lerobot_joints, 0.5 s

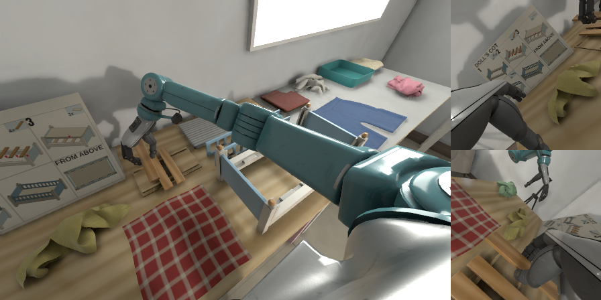R joints 80 12 -57 50 89 -80 -62, 608 -59 884, 0 0 -100, -1 100 0, 25, tips 16 29 124, 21 69 125, 4 68 125. L joints 32 56 -14 130 46 -90 40, 472 311 921, 0 0 -100, -100 0 0, 96, tips 15 12 123, 21 -106 124, 4 -106 125. Torso joints 247. Base. Head -35 46. Camera 159 -47 1302, 57 -40 -72, -58 -81 0
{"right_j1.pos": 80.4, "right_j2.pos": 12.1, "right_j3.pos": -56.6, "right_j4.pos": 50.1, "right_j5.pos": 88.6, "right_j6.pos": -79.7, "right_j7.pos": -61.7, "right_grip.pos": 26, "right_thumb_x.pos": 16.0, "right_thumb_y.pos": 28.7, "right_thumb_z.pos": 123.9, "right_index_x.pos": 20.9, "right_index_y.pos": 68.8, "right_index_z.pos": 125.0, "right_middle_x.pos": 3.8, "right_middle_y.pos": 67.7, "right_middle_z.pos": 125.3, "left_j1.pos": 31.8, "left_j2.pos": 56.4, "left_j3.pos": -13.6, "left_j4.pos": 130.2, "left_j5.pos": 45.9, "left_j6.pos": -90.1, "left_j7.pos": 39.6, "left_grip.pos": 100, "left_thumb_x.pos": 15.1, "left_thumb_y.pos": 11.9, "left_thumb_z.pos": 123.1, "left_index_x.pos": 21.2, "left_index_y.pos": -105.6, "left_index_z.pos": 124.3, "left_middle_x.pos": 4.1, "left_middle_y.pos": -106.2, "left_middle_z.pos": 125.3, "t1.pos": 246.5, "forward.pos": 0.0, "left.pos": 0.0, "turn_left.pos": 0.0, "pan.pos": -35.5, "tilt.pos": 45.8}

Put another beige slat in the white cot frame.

{"right_j1.pos": 82.9, "right_j2.pos": 23.0, "right_j3.pos": -52.0, "right_j4.pos": 61.5, "right_j5.pos": 91.9, "right_j6.pos": -88.4, "right_j7.pos": -57.2, "right_grip.pos": 10, "right_thumb_x.pos": 16.2, "right_thumb_y.pos": 45.8, "right_thumb_z.pos": 118.8, "right_index_x.pos": 20.6, "right_index_y.pos": 59.0, "right_index_z.pos": 122.9, "right_middle_x.pos": 4.2, "right_middle_y.pos": 58.8, "right_middle_z.pos": 122.4, "left_j1.pos": 31.9, "left_j2.pos": 56.4, "left_j3.pos": -13.7, "left_j4.pos": 130.2, "left_j5.pos": 45.8, "left_j6.pos": -90.1, "left_j7.pos": 39.6, "left_grip.pos": 100, "left_thumb_x.pos": 15.1, "left_thumb_y.pos": 11.9, "left_thumb_z.pos": 123.1, "left_index_x.pos": 21.2, "left_index_y.pos": -105.6, "left_index_z.pos": 124.3, "left_middle_x.pos": 4.1, "left_middle_y.pos": -106.2, "left_middle_z.pos": 125.3, "t1.pos": 246.5, "forward.pos": 0.0, "left.pos": 0.0, "turn_left.pos": 0.0, "pan.pos": -35.5, "tilt.pos": 45.8}
